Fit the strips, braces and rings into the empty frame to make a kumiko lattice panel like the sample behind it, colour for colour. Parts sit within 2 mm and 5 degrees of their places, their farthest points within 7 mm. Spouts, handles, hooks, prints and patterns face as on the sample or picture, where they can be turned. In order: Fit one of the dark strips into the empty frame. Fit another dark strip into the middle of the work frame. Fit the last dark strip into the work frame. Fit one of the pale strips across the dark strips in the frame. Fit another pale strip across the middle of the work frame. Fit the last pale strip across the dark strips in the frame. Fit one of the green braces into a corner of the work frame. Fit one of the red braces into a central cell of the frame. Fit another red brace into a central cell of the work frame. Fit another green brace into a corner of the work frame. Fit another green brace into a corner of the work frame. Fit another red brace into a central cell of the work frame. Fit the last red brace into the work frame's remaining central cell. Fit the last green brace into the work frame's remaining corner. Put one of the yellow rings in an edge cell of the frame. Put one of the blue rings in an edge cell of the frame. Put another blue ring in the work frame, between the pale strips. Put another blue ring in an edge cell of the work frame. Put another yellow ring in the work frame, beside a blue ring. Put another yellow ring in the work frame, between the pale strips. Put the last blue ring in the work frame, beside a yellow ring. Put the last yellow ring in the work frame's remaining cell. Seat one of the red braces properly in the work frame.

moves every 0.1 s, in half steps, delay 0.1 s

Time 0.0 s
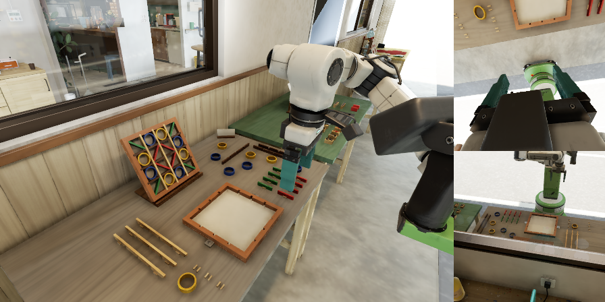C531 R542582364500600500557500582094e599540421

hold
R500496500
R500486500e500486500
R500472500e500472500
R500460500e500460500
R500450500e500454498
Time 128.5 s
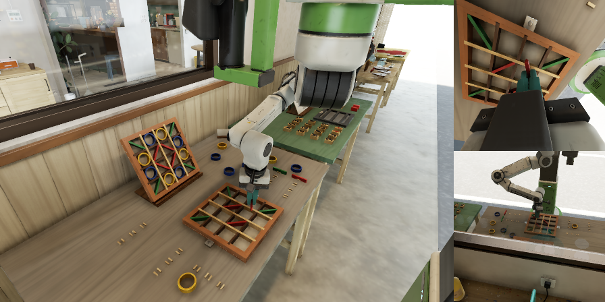C531 R525649416499600506600501497006e566563479

R484520488501476499500
R493518493500486500500
R499514499
R500508500
hold
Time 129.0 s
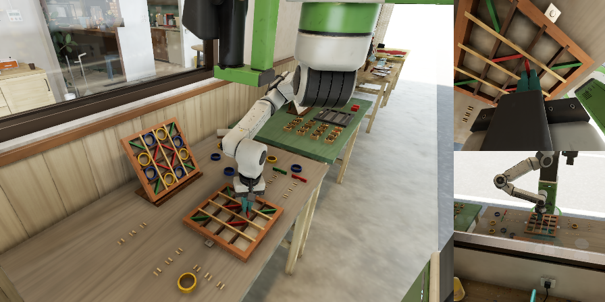C531 R521653413499600507599500516006e556566478

hold
hold
R501502501
R501506501
R501508499
R500508494
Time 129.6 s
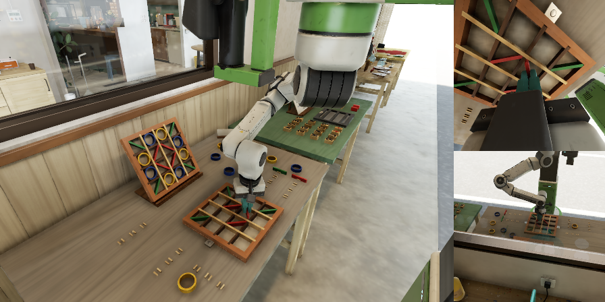C531 R521655413499600507599500516006e556566478

R501508496499500499500
R500510500496500499500
R500510500490500499500
R500510503490500499500
R500512503493500499500
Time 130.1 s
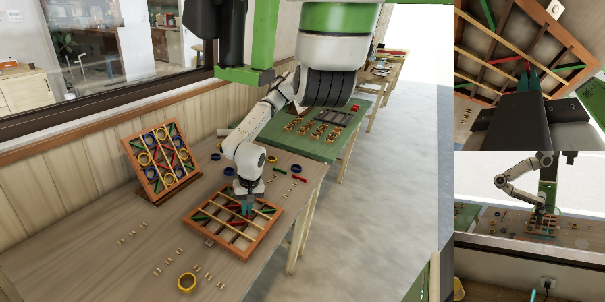C531 R521657412500600501599500516006e557565479

R501514501
R500514500
R500512500
R500510500
hold
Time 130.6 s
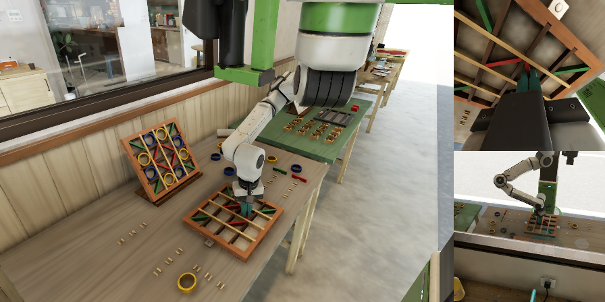C531 R521659412500600500599500516006e558566478

hold
R501504501500500500510
R501500501
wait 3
R500496500
R500480500
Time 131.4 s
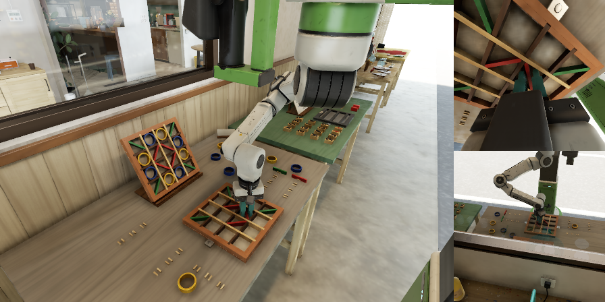C531 R521659413500600500599500516016e558565479

R500462500500502500504e509484505
R507460507500512500500
R517466514500522500500
R526474522500532500500
R533480529500536500500
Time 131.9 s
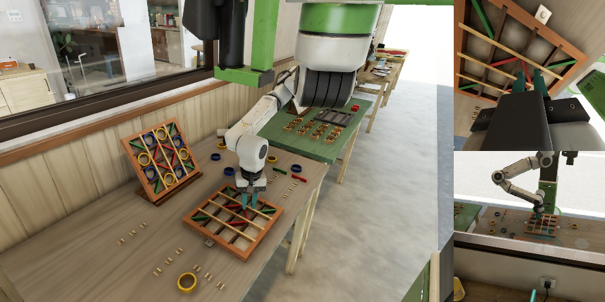C531 R524651415500600500600500505020e563561480

R536486532500538500500
R536492534500538500500
R535498533500540500500
R538500533500540500500e580482474
R536500532500538500500e581482473
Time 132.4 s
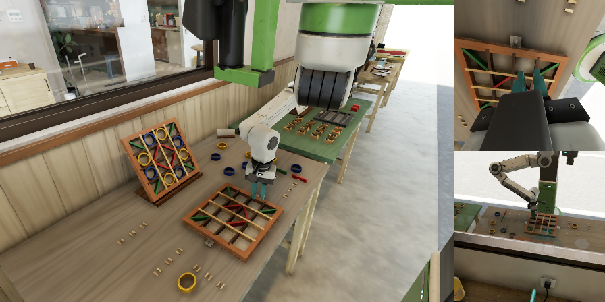C531 R534648424500600500594500466020e588553476

R536500534500538500500
R536500534500538500500
R536500532500540500500
R536500532500540500500
R535500533500538500500
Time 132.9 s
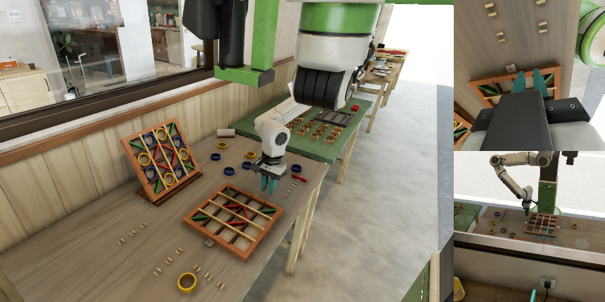C531 R544648433500600500575500434020e607548467

R535498533500538500500
R538498533500538500500
R538500533500538500500
R536500534500538500500
R535500533500540500500e543492458
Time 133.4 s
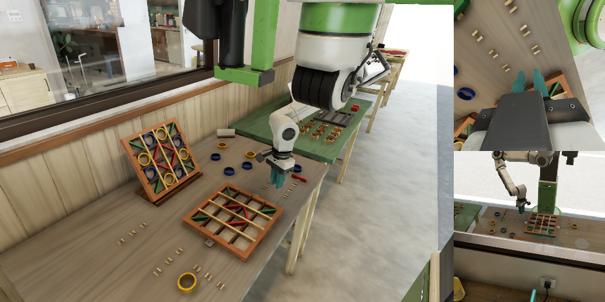C531 R553648442500600500548500412020e620542458

R536500532500538500500
R536500532500538500500
R536500532501538499500
R535500533501540499500
R535500533500540500500
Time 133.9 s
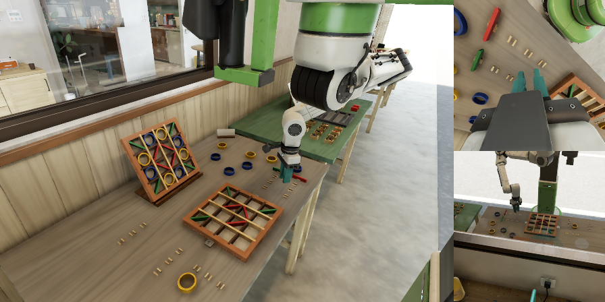C531 R563648450500600500513500401020e629540448

R538500533500538500500
R538500533500538500500
R535498533501538501500
R535500533501538501500
R536502532500538500500
